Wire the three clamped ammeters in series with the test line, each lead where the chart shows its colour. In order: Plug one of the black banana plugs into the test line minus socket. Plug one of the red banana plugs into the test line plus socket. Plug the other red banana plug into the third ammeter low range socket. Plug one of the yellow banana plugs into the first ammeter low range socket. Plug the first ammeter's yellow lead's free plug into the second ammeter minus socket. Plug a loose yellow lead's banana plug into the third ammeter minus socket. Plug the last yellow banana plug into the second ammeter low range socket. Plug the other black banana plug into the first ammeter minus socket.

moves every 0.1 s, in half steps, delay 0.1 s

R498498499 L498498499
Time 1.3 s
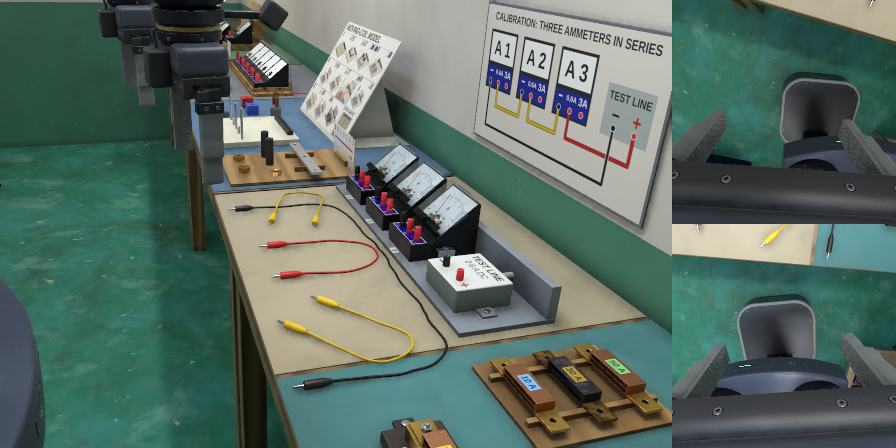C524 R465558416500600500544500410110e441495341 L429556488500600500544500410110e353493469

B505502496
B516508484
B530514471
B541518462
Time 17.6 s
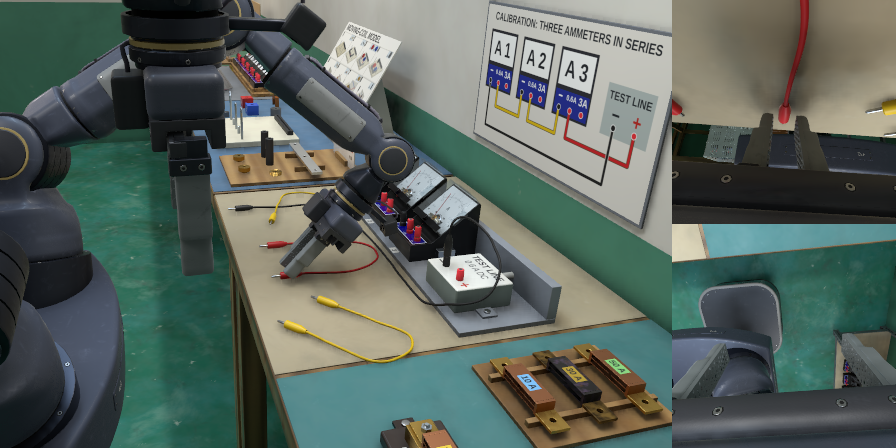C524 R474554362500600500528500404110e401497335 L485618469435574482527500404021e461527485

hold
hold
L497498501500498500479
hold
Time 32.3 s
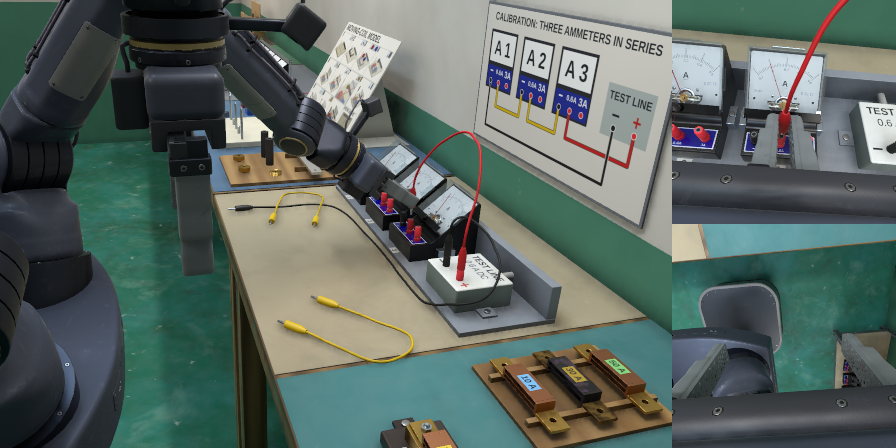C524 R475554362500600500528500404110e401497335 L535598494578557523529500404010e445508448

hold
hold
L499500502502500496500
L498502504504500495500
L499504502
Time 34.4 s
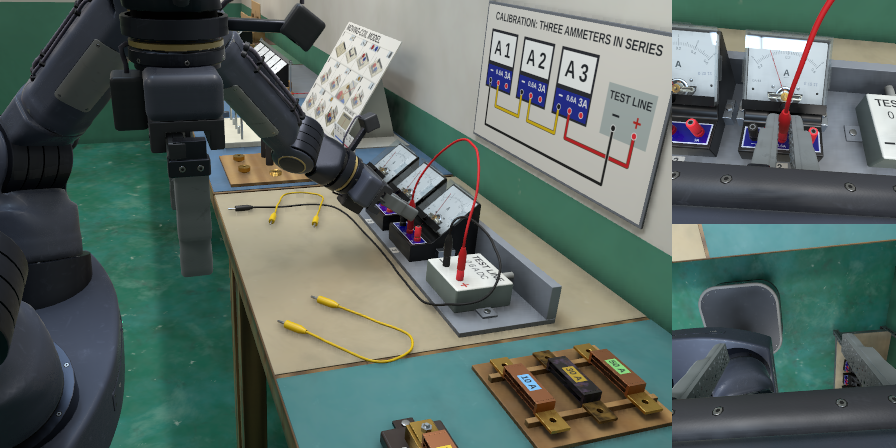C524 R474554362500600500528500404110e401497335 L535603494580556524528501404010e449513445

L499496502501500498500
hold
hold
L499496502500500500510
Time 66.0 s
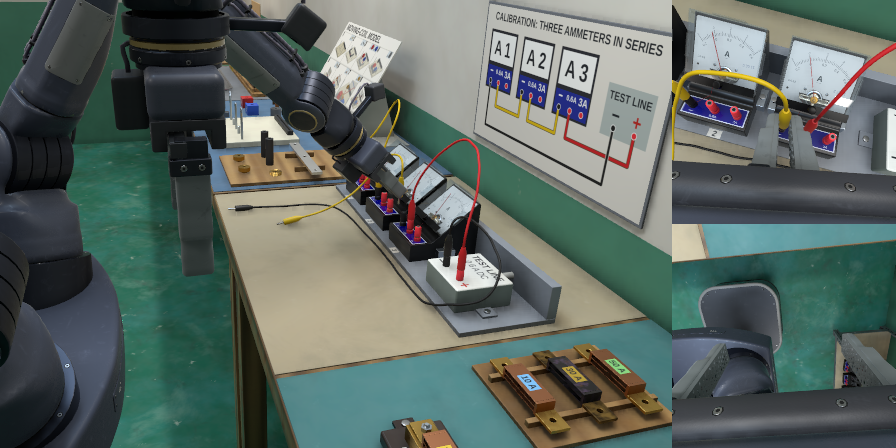C524 R475554362500600500528500404110e401497335 L531596501565569532545499411010e440503458

L505502502
hold
hold
hold
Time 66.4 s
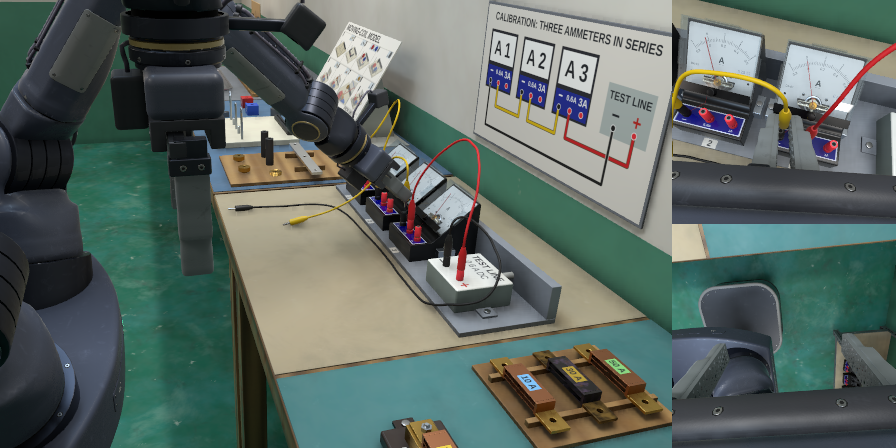C524 R474554362500600500528500404110e401497335 L533598501566567533545500411010e443505455

hold
L497498501
hold
hold
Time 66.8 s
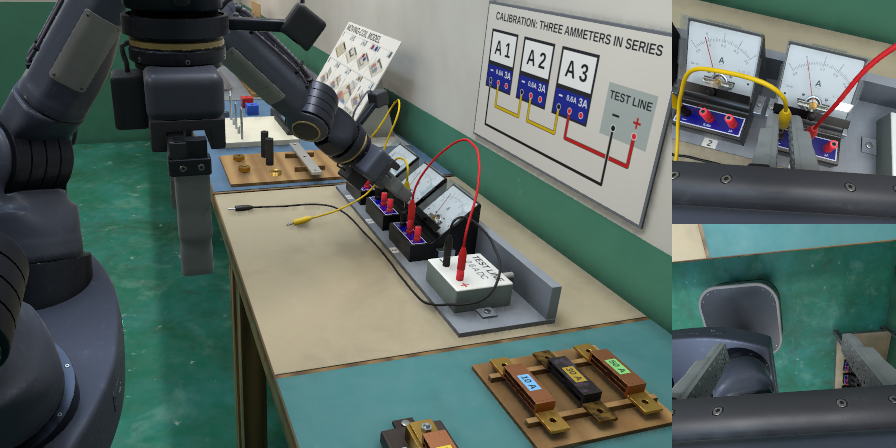C524 R474554362500600500528500404110e401497335 L533598501566567533545500411010e443505455

hold
hold
hold
L497500503503500499500
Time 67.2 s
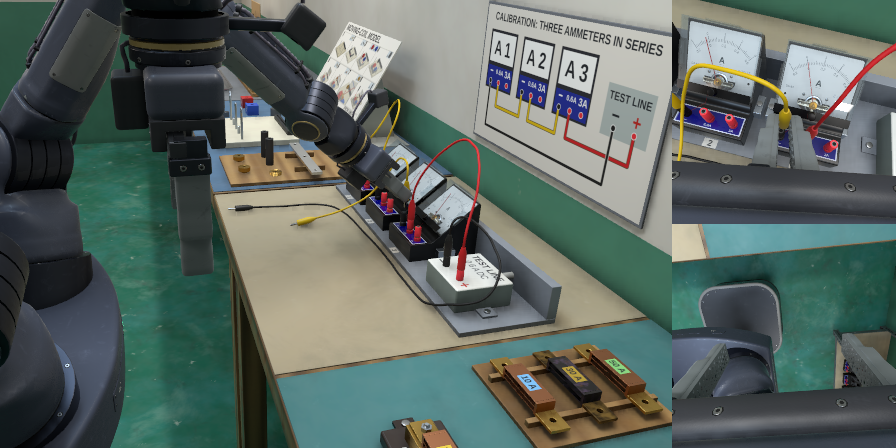C524 R474554362500600500528500404110e401497335 L533598501566567533545500411010e442505455

L497504503
L497506501503500499500
L497508501
L497512501
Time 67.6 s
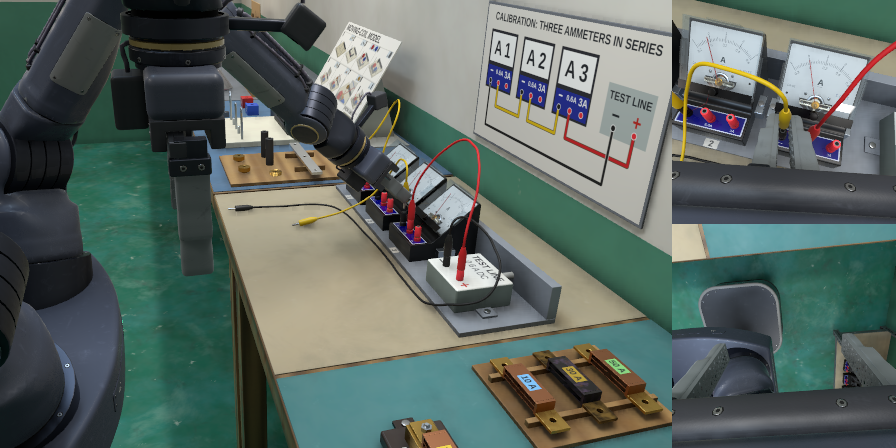C524 R474554362500600500528500404110e401497335 L532599502567566534545501411010e444506453

L497514501
L497516501499500502500
L497520501
L496520500498500504500
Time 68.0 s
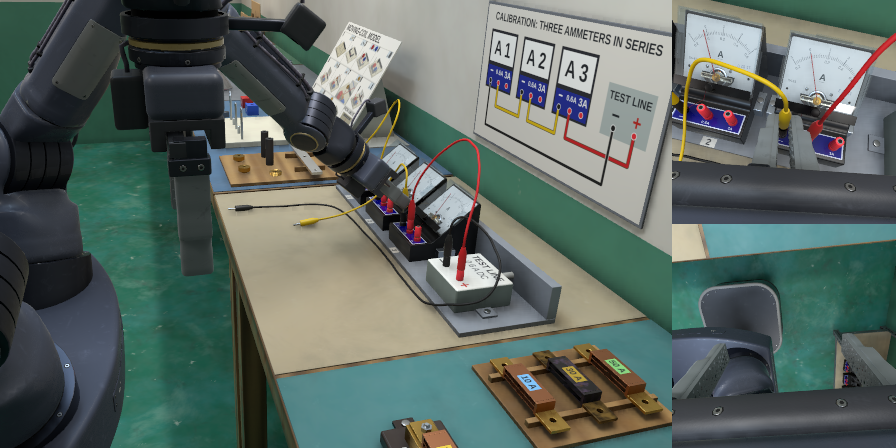C524 R474554362500600500528500404110e401497335 L533602501567566534545501410010e446508452

L496522500498500505500
L496526500497500507500
L496524500497500507500
L496526500
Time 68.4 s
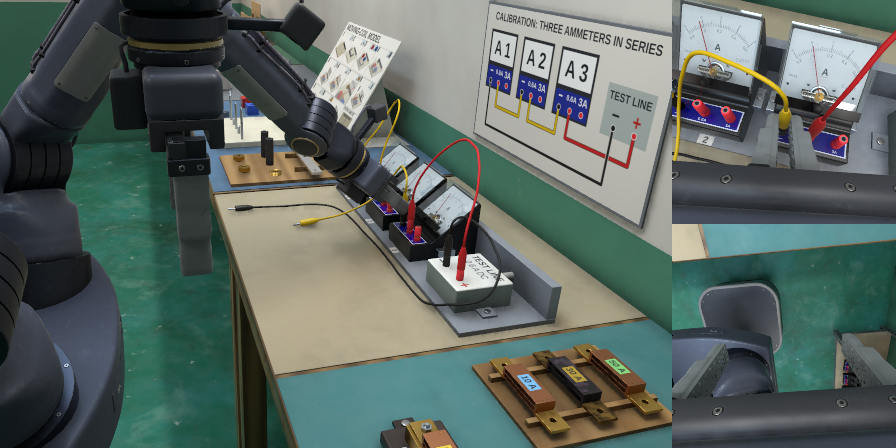C524 R474554362500600500528500404110e401497335 L533604501566567533545501410010e447509452

hold
hold
L496516500499500506500
L496508500500500504500
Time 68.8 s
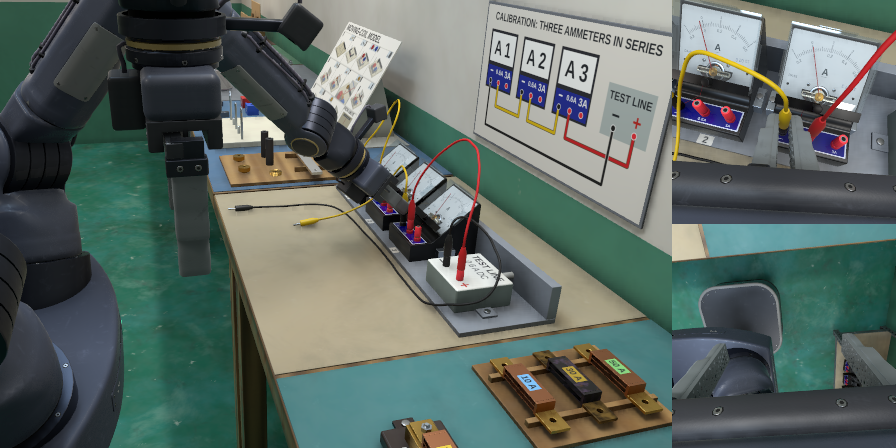C524 R474554362500600500528500404110e401497335 L533604501566567533545500411010e447509452

L496502500499500502500
L497496501500500500500
hold
hold
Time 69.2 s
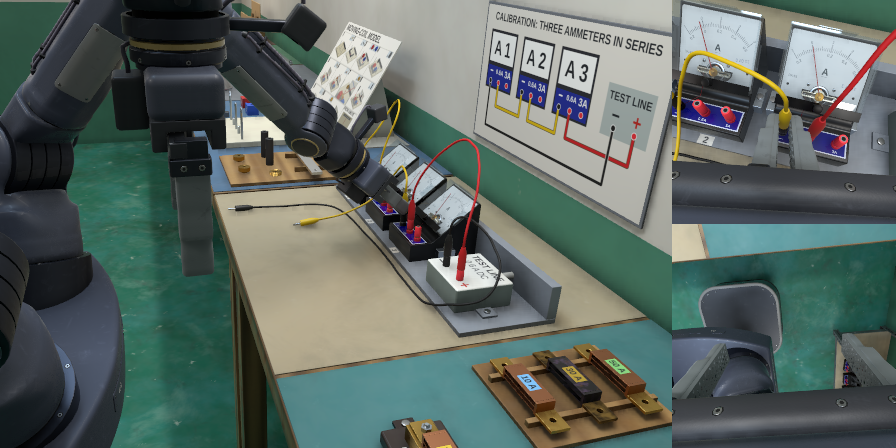C524 R475554362500600500528500404110e401497335 L533604501566567534545501410010e447509451

L497496501501500498510
hold
hold
hold
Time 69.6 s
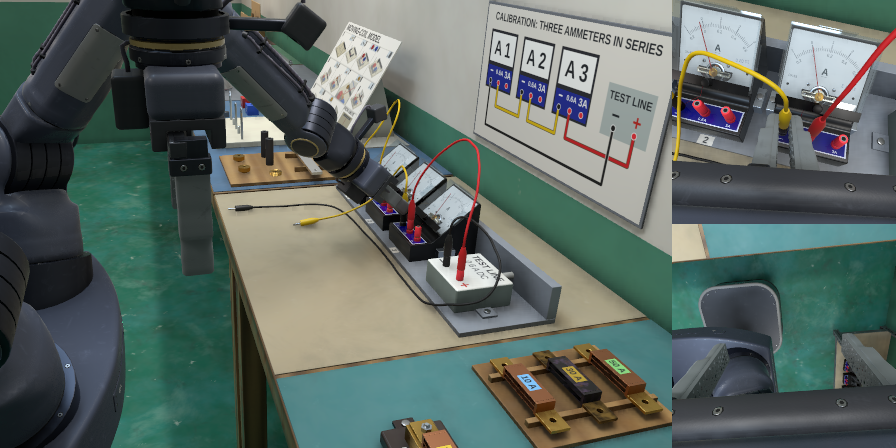C524 R475554362500600500528500404110e401497335 L533604501567567534545501410010e447509451

hold
hold
L496498498
L493492497
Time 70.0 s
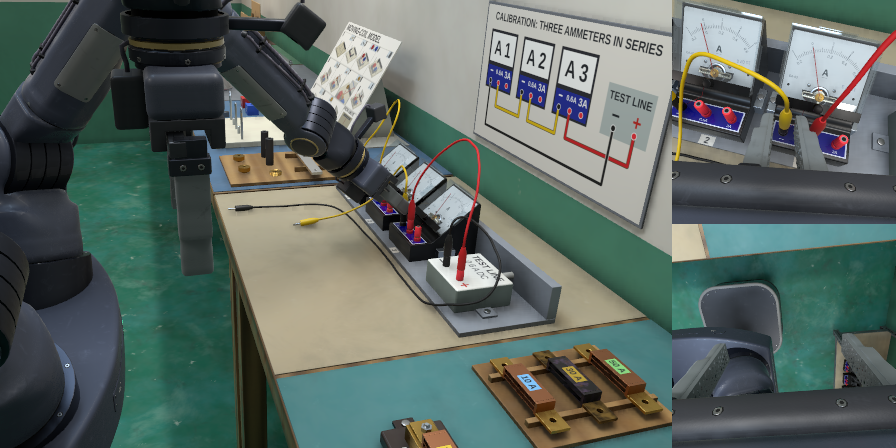C524 R475554362500600500528500404110e401497335 L532603502567566534545501411020e447509451

L485486494
L473474488
L462462483499500502500
L457452479498502510500
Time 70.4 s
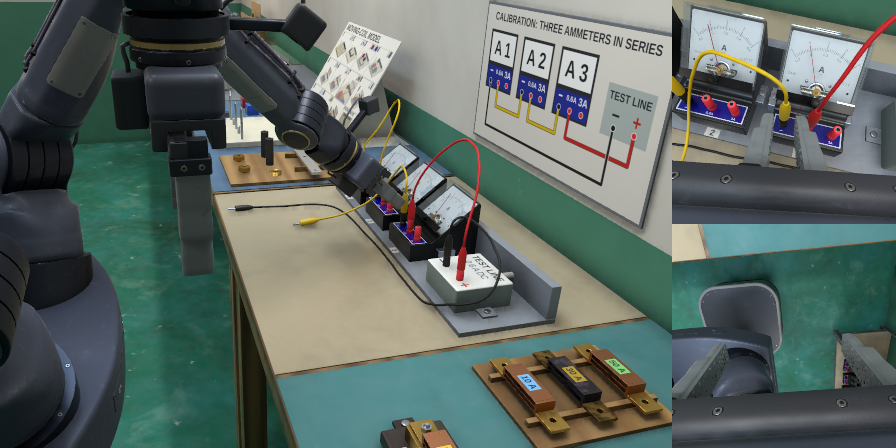C524 R475554362500600500528500404110e401497335 L528599499566566534545501410020e443506450

L454446480495502517500
L457440483492506529500
L460438491489508539500
L457442508488508547500
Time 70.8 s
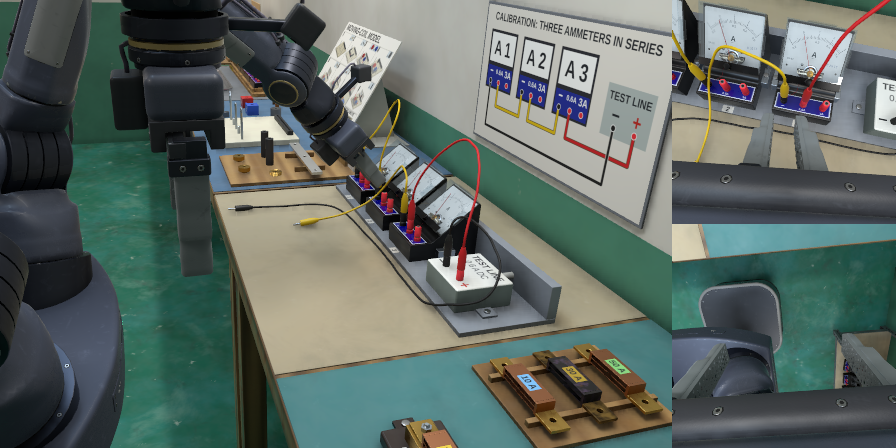C524 R474554362500600500528500404110e401497335 L519587495556578529541504409020e427495463

L454456519486510553510
L447476536485512554500
L442494549485512554500
L441506555486512553500
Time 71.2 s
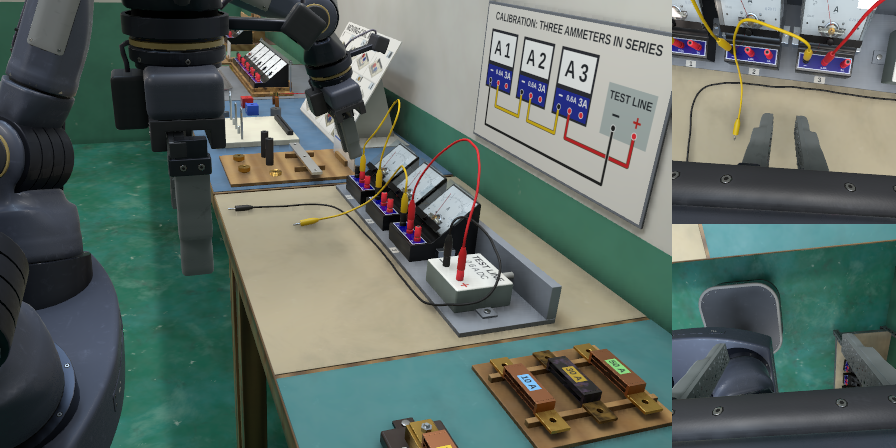C524 R474554362500600500528500404110e401497335 L509579501523596517531509406028e422495480

L443514556484510552500
L448528549484510552500
L456540540486510553500
L464554532487512553500
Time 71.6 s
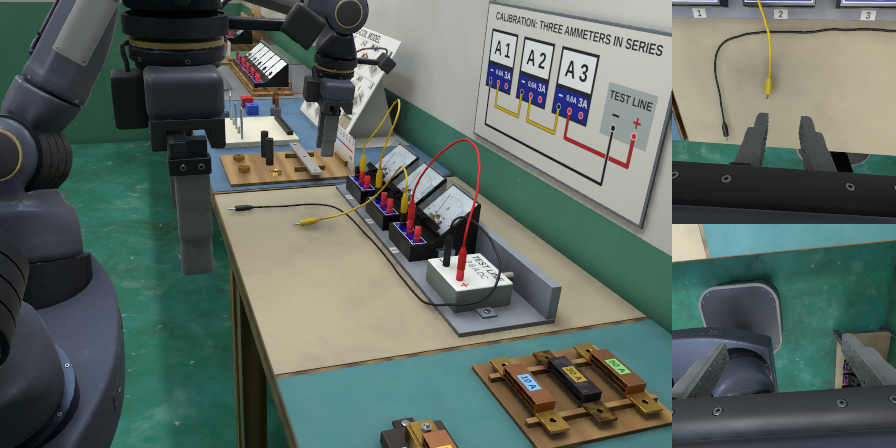C524 R474554362500600500528500404110e401497335 L497584512485599505520508402030e432501486

L474564524486510551500
L478570521486510551500
L482568516488510547500
L486562511491508540500
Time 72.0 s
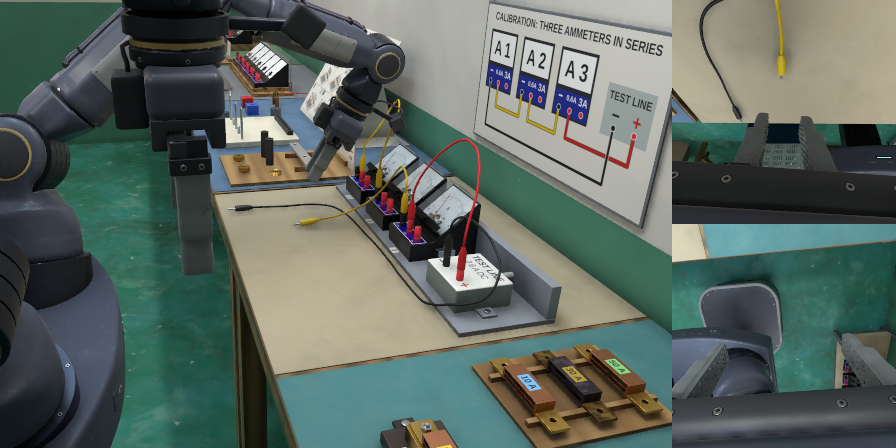C524 R475554362500600500528500404110e401497335 L492598517449586498509503400030e451518491

L490552507493506530500
L494536504495504515500
L497522501499502506500
hold
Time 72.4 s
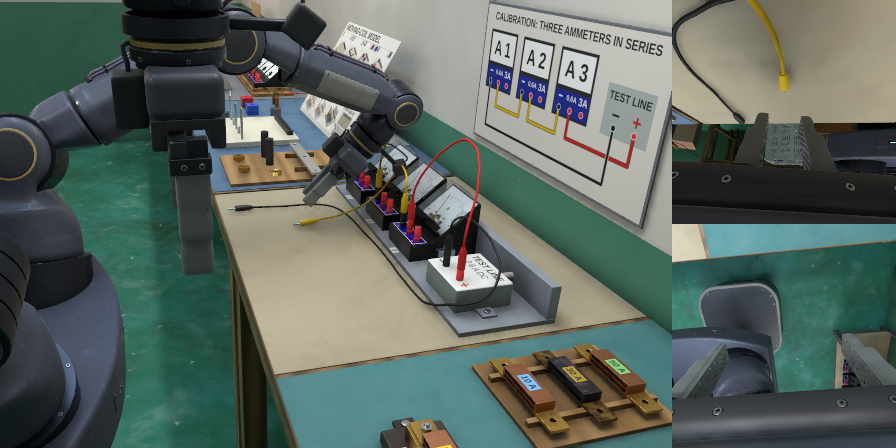C524 R474554362500600500528500404110e401497335 L491608519433575496505500400030e462535493

L497502501
hold
hold
L498508499501494487491
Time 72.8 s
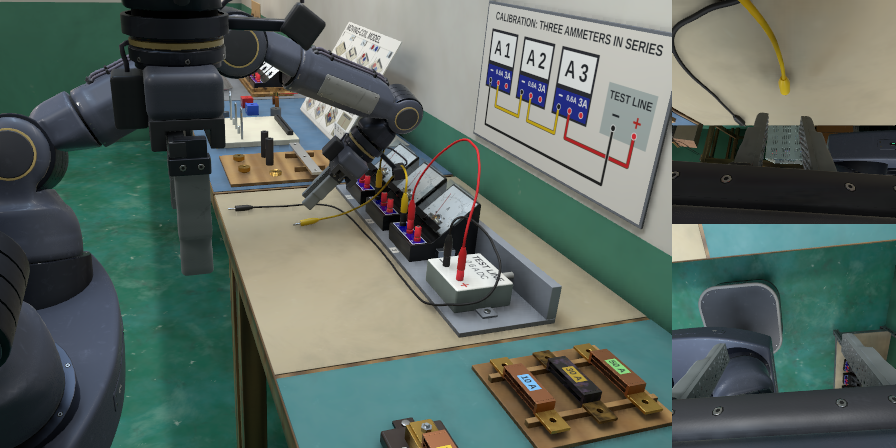C524 R474554362500600500528500404110e401497335 L490609519433574497505500400030e463536493

L498518499502488477500
L497524501502486475500
L499530502501488478500
L499530502502494486500
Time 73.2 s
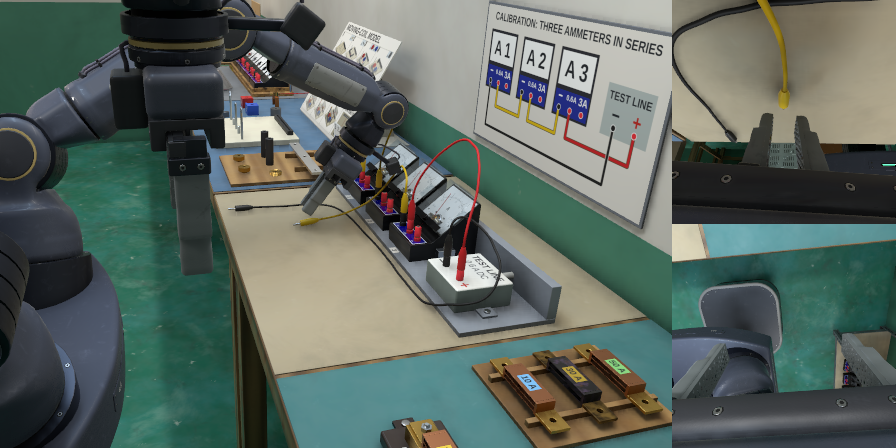C524 R474554362500600500528500404110e401497335 L490614519445583493513500401021e459530495

L500526500501498494500
L500518500
L498510499
hold
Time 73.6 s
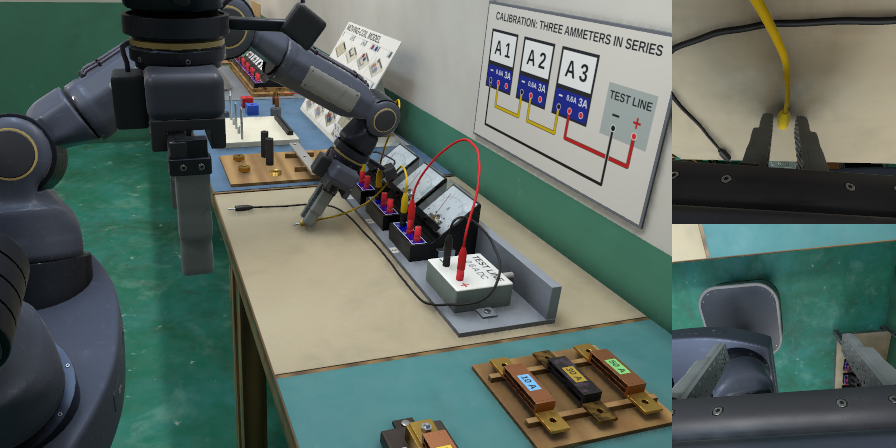C524 R475554362500600500528500404110e401497335 L491619519449586492515500401021e458530496

L498500499
L498500499500500500479
hold
hold
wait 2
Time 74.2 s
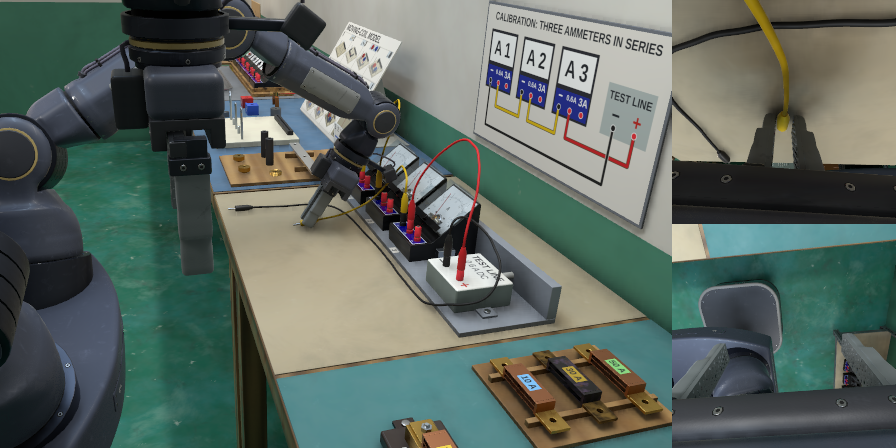C524 R474554362500600500528500404110e401497335 L490619519449586492515500401010e458530496

hold
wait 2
L502488501501500498500
L505474502502500496500
L510452502502500490500
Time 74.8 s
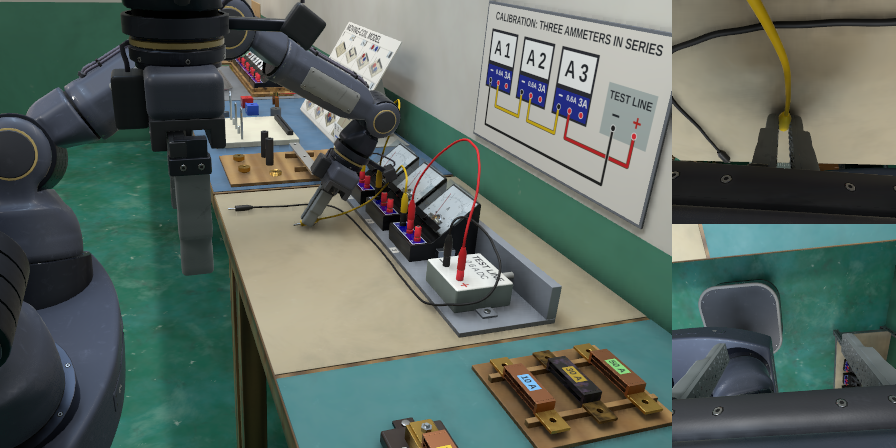C524 R474554362500600500528500404110e401497335 L491619519449586492515500401010e458530496

L516434503504498480500
L525418502507496468500
L531412503510496458500e439424484
L541412505510496452500
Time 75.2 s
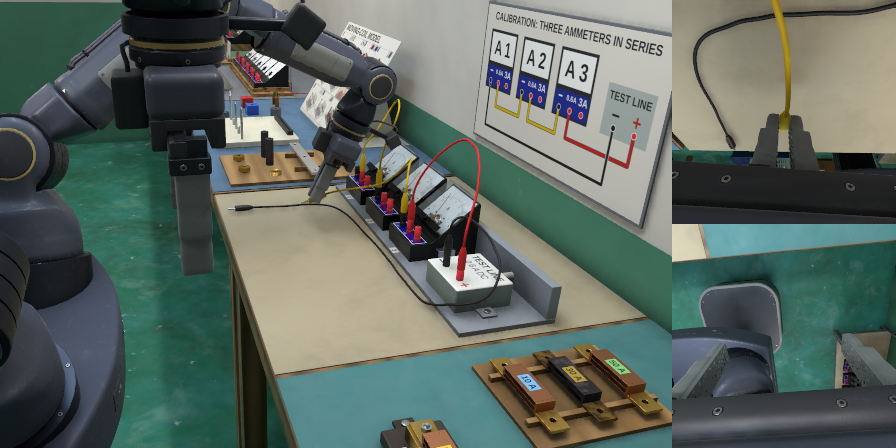C524 R474554362500600500528500404110e401497335 L495606520463593495517501401010e451520495

L551420507512496448500
L560426507511496446500
L565432507511496446500
L570444509513494447500
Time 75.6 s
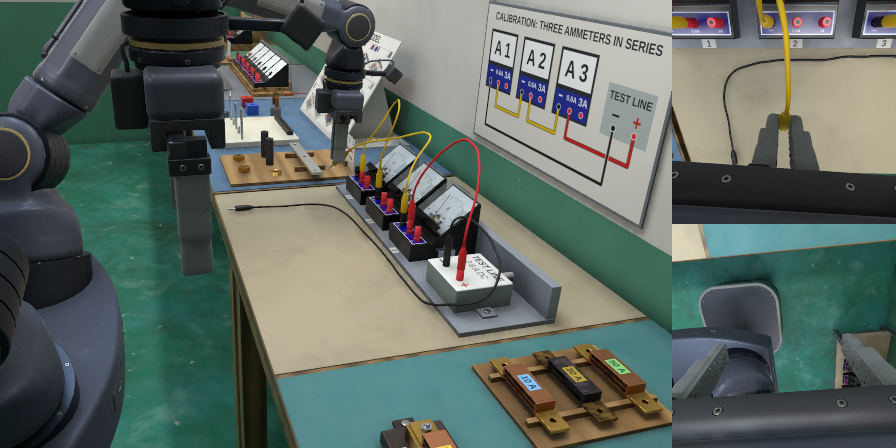C524 R474554362500600500528500404110e401497335 L506588521500600502520502402010e436506492

L572462510513494447500
L566486509513496445500
L553510508513496447500
L533538504511496450500
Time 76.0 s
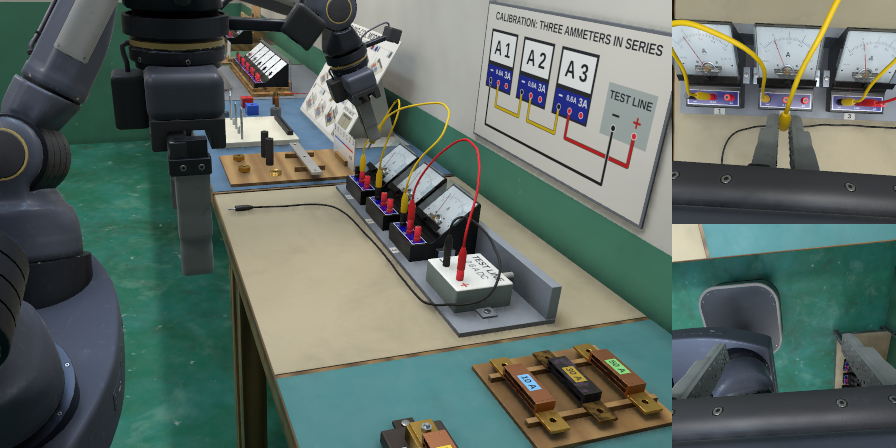C524 R474554362500600500528500404110e401497335 L521580523539591512525502403010e428501491

L517558501510496452500
L503562499507498464500
L496562500505498474500
L496548500504498486500
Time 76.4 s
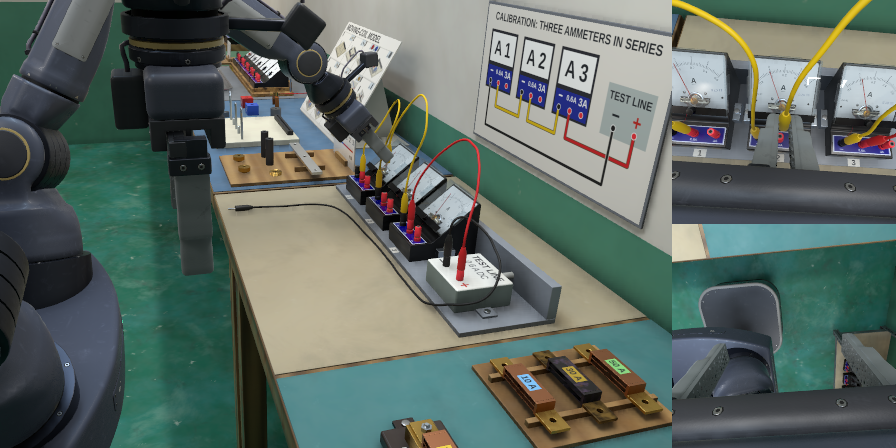C524 R474554362500600500528500404110e401497335 L527590524567572520528500404010e427501493

L496530498
L498512499501500498500
hold
hold
